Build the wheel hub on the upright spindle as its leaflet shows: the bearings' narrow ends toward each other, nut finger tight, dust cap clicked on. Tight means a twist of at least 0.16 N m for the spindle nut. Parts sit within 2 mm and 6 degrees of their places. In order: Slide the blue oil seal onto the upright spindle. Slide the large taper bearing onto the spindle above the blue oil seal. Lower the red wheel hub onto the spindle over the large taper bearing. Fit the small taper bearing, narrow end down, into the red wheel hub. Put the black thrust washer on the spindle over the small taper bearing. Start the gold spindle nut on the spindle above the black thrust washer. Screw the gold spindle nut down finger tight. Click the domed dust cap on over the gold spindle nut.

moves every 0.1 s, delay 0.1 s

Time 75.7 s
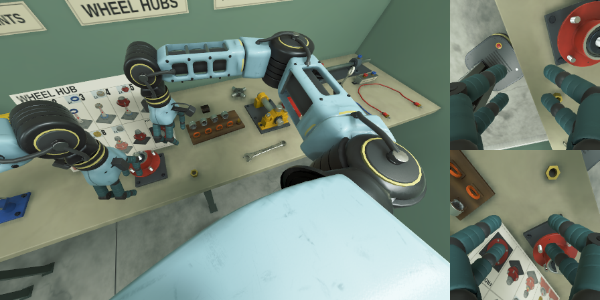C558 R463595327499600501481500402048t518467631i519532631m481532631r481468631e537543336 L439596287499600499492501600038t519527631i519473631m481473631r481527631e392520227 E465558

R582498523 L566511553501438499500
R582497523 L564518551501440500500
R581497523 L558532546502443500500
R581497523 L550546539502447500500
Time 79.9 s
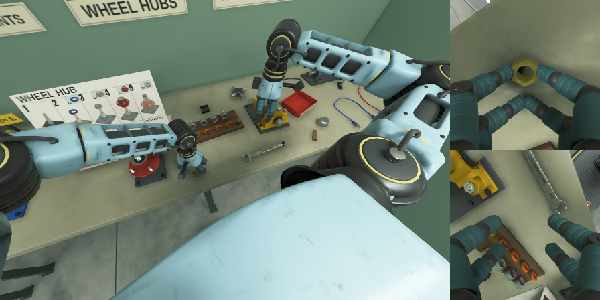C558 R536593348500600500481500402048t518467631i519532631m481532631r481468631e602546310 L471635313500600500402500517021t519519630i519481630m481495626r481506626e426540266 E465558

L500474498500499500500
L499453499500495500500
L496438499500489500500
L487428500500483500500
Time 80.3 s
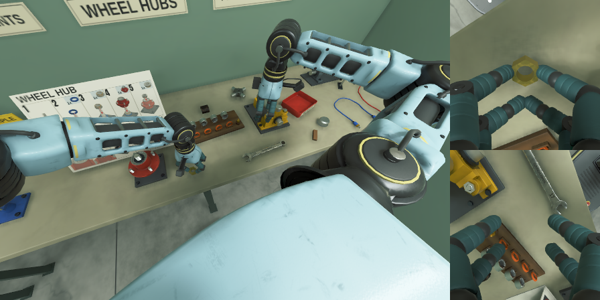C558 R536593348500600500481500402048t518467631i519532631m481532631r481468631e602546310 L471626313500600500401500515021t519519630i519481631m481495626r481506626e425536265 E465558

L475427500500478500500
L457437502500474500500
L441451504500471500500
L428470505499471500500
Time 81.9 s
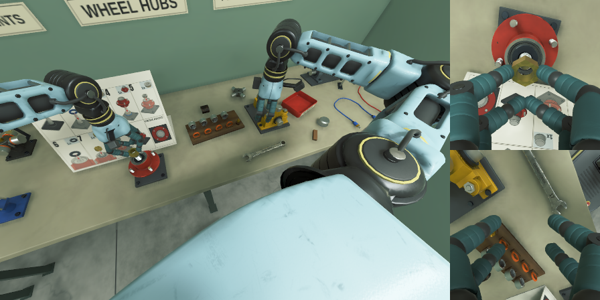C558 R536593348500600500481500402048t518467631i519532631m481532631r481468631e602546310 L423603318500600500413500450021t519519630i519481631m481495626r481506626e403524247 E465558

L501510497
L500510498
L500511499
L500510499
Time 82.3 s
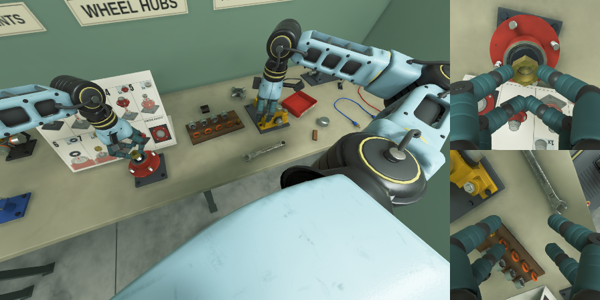C558 R536593348500600500481500402048t518467631i519532631m481532631r481468631e602546310 L424606317500600500413500450021t519519630i519481631m481495626r481506626e403525248 E465558

L500507498
hold
L500501498
hold
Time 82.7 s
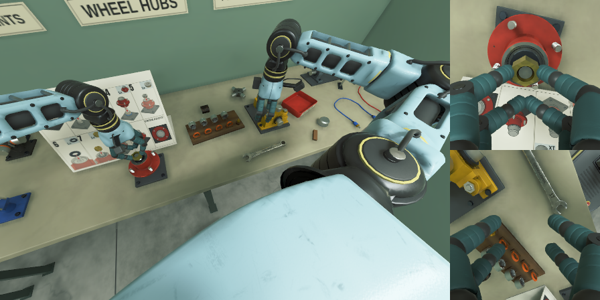C558 R536593348500600500481500402048t518467631i519532631m481532631r481468631e602546310 L424608317500600500413500450021t519519630i519482630m481495626r481506626e403527248 E465558

hold
L504500500500525500500t500480492i500530485m500515492r500485492
L508500501500549500500i500531484m500517491r500483491
L511500501500570500500t500479491m500517490
L512500499501577500500m500516490
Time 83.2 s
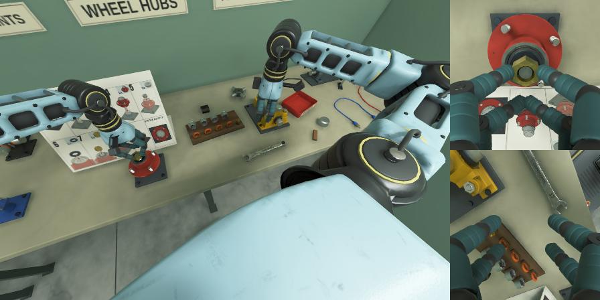C558 R536593348500600500481500402048t518467631i519532631m481532631r481468631e602546310 L425608318500600500402500478021t519519630i519482630m481495626r481506626e403528249 E465558

L513500496501580500500e498507501
L512500493500580500500t499480492i500530485m500515491r500485491e497506499
L511500491500580500500e496506498
L509500489500580500500e494507496
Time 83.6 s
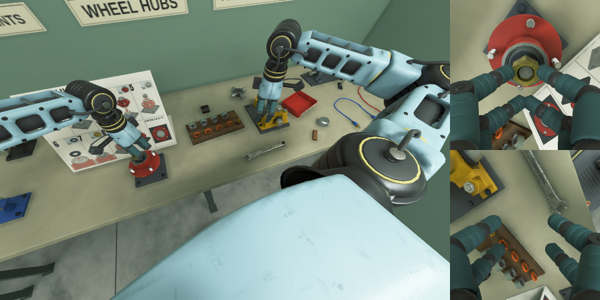C558 R536593348500600500481500402048t518467631i519532631m481532631r481468631e602546310 L429608317500600500421500561021t519519630i519482630m481495626r481506626e402530249 E465558

L507500488500580499500i500529486m500514492r500486492e493506494
R500499499 L505500487500580500500
L502500486500580500500
L499500486500580500500
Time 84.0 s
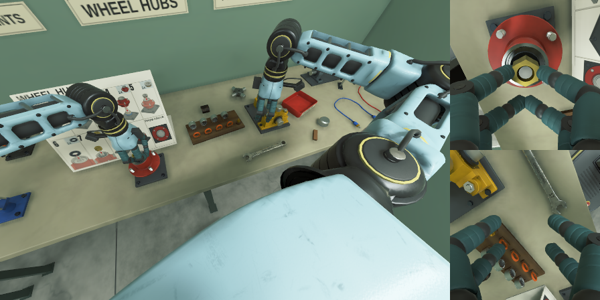C558 R536593348500600500481500402048t518467631i519532631m481532631r481468631e602546310 L430608314500600500498500600021t518519630i519482631m481495626r481506626e400531247 E465558

L497500487500580499500t500481493i500528486
L494500488500581500500
L492500489500581500500e492506492
L491501491500581500500t500482493m500513493r500487493e493505492
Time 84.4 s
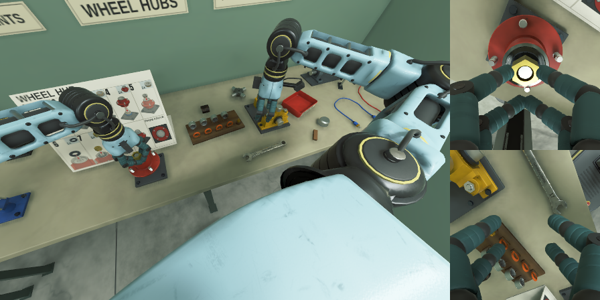C558 R536593348500600500481500402048t518467631i519532631m481532631r481468631e602546310 L429608310500600500577500564021t519518630i519482631m481495626r481506626e397534243 E465558

L490500494499580500500
L489500497499580500500t500483493i500527487m500512493r500488493
L489500499500580500500t500484494r500488494
L489500502500581500500m500511494r500489494
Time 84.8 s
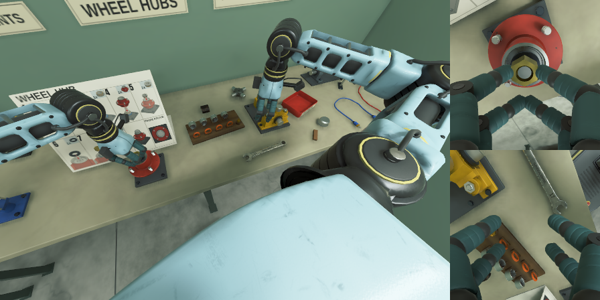C558 R536593348500600500481500402048t518467631i519532631m481532631r481468631e602546310 L425608309500600500598500481021t519518630i519481631m481495626r481506626e395535241 E465558

L490501505500581500500i500527488e500507502
L492500507500581500500e503505506
L494500509500580500500
L497501509500576500500
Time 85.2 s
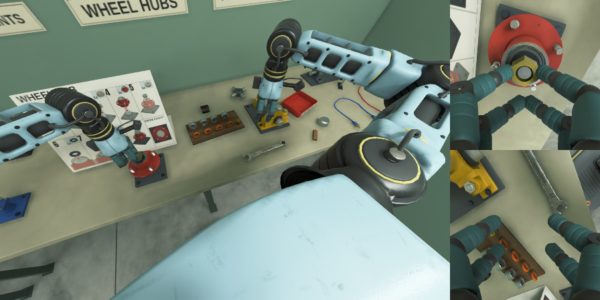C558 R536593348500600500481500402048t518467631i519532631m481532631r481468631e602546310 L422608312500600501546500411021t519518630i519481631m481495626r481506626e394538241 E465558

L499501506500555500500t499485494i500526488
L500500503500532500500t500489496i500520492m500508496r500492496
Lt500496499i500507498m500503499r500497499
L500500498500499501500t500501500i500499500m500499500r500501500
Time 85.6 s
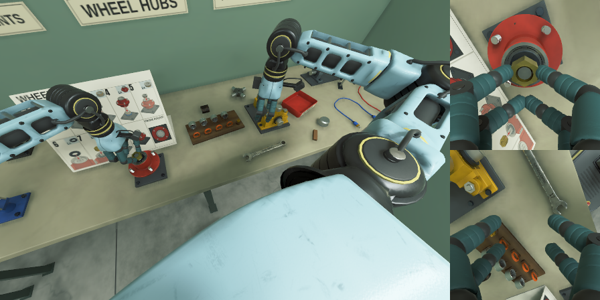C558 R536593348500600500481500402048t518467631i519532631m481532631r481468631e602546310 L421608314500600500490500401021t519518630i519481631m481494627r481506626e395539242 E465558

L500500494500475501500t500503500i500497500m500497500r500503500
L501501491500452500500t500505500i500496500m500496500r500504500
L502500488500434500500
L504499488500426500500t500501500e498493496
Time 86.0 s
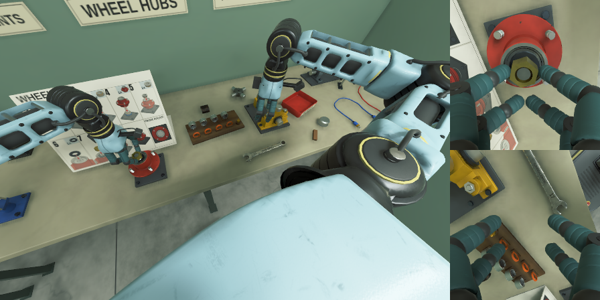C558 R536593348500600500481500402048t518467631i519532631m481532631r481468631e602546310 L422609312500600500528500404031t519523630i519476631m481491627r481510627e394539242 E465558

L507499489500423500500t500499500e499490496
L509499490500422500500r500501500
L511500492500421500500i500501500m500493502r500507502
L512499495500422500500t500501501m500490503r500510503
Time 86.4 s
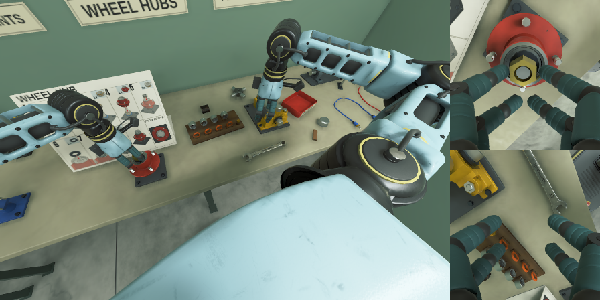C558 R536593348500600500481500402048t518467631i519532631m481532631r481468631e602546310 L424609310500600500586500449031t519522630i519475631m481490627r481511627e394537241 E465558

L512500498500422500500m500489503r500510503
L512500500501422500500
L511500503501422500500e508493509
L510499505501422500500r500502501
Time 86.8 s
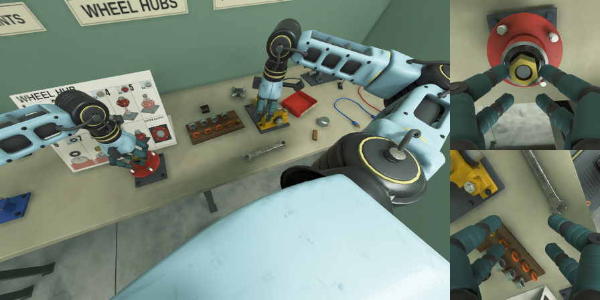C558 R536593348500600500481500402048t518467631i519532631m481532631r481468631e602546310 L428609309500600500594500533032t519523631i519476631m481479630r481521630e395536242 E465558

L508499507500422500500t500501500m500498501r500502501
L507499509500422499500r500502501
L504499510500422500500
L501499511500422500500m500499500e511494511
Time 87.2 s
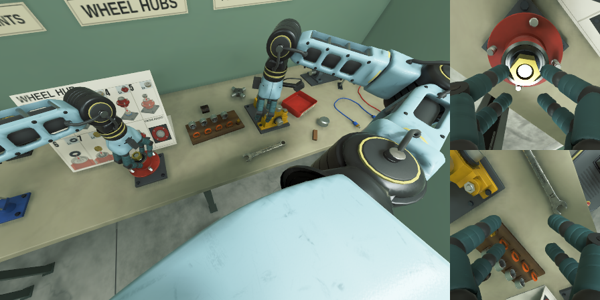C558 R536593348500600500481500402048t518467631i519532631m481532631r481468631e602546310 L430609312500600500536500593032t519524631i519476631m481477631r481523631e398533245 E465558

L498499511500422500500r500501500
L496499510501422500500
L494500509501422500500
L492500507500422500500
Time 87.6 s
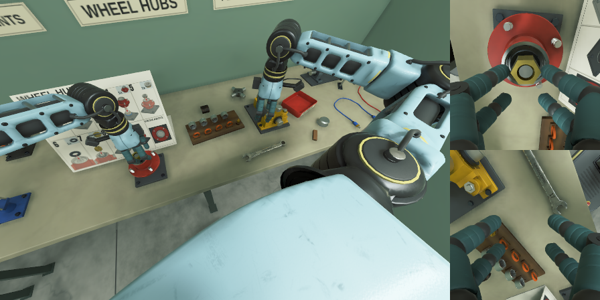C558 R536593348500600500481500402048t518467631i519532631m481532631r481468631e602546310 L430609316500600500452500587032t519524631i519476631m481476631r481524631e401532248 E465558

L489500506500422500500
L488499503500422500500
L488499501500422500500e505490501
L488499498500426500500t500495500i500505500m500505500r500495500e504490500
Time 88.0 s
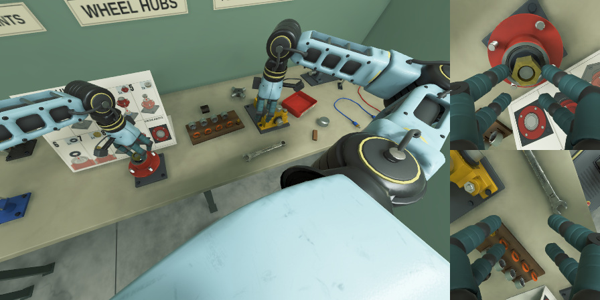C558 R536593348500600500481500402048t518467631i519532631m481532631r481468631e602546310 L427609318500600500402500519033t519524631i519476631m481476631r481524631e402531249 E465558

L491499497500445500500
L494499497500468500500t500495500i500505500m500505500r500495500
L498499498t500500499i500505500m500505500r500495500
Lt500490496i500514495m500513495r500487495
